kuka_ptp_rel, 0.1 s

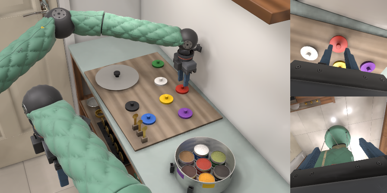R joints 130 45 -87 144 -48 86 -82, 348 -100 261, 0 0 -100, 0 -100 0, 110. L joints 108 32 -118 66 111 -80 30, 988 287 61, 0 0 -100, 1 -100 0, 34. Torso joints 468. Base. Camera 283 -725 975, 35 69 -63, 89 -45 1

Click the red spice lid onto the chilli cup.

R: PTP_REL {A1 0.08, A2 0.00, A3 0.08, A4 -0.08, A5 0.14, A6 0.08, A7 -0.03}
L: PTP_REL {A1 -0.14, A2 -0.11, A3 -0.52, A4 0.03, A5 0.19, A6 0.60, A7 -0.04}
SET_torso({t1 -1.2})
